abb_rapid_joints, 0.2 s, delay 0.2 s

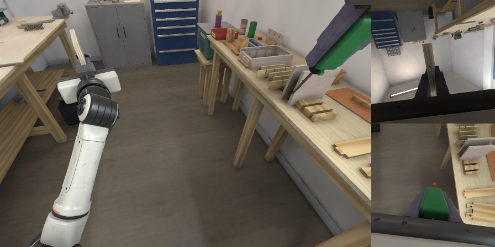R joints 148 49 -121 99 111 -84 43, 500 -278 351, 39 -1 -92, -1 -100 0, 42. L joints 28 2 -14 106 133 60 39, 662 303 266, 88 48 0, -48 88 0, 12. Torso joints 373. Base. Head 0 43. Camera 153 1 497, 73 0 -68, 0 -100 0
T_ROB_R: MoveAbsJ [147.5,49.2,-121.2,98.8,111.0,-83.7,42.7], vmax, fine, tool0;
T_ROB_R: g_MoveTo 41.8;
T_ROB_L: MoveAbsJ [27.7,2.4,-13.6,106.1,133.1,60.1,38.9], vmax, fine, tool0;
T_ROB_L: g_MoveTo 11.6;
Set_torso [372.9];
Set_base [0.0,0.0,0.0];
Set_head [0.0,43.0];

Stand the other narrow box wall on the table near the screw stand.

T_ROB_R: MoveAbsJ [147.6,49.4,-121.2,98.8,111.0,-83.8,42.6], vmax, fine, tool0;
T_ROB_R: g_MoveTo 31.5;
T_ROB_L: MoveAbsJ [27.7,2.3,-13.7,106.0,132.7,60.1,39.0], vmax, fine, tool0;
T_ROB_L: g_MoveTo 0.0;
Set_base [-117.4,-9.3,9.8];
Set_head [0.2,43.0];
